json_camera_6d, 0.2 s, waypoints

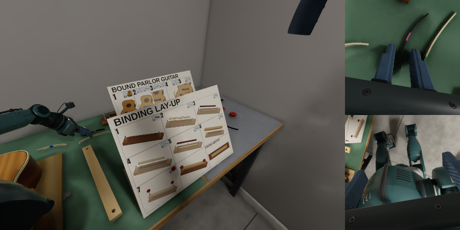R 164 -68 91, 0 83 56, 95 17 -26, 110. L -431 86 670, 39 43 82, 75 37 -55, 22. Base. Camera 461, 0 -83 -56
{"right": {"position": [0.164, -0.068, 0.091], "rotation": [0.308, -0.529, 0.791, 0.951, 0.172, -0.256], "gripper": 0.110}, "left": {"position": [-0.431, 0.086, 0.670], "rotation": [0.535, -0.826, 0.177, 0.752, 0.370, -0.546], "gripper": 0.022}, "base": [0.000, 0.000, 0.000]}

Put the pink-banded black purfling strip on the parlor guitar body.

{"right": {"position": [0.164, -0.068, 0.091], "rotation": [0.308, -0.529, 0.791, 0.951, 0.172, -0.256], "gripper": 0.110}, "left": {"position": [-0.429, 0.082, 0.669], "rotation": [0.561, -0.802, 0.206, 0.740, 0.374, -0.559], "gripper": 0.022}, "base": [0.000, 0.000, 0.000]}
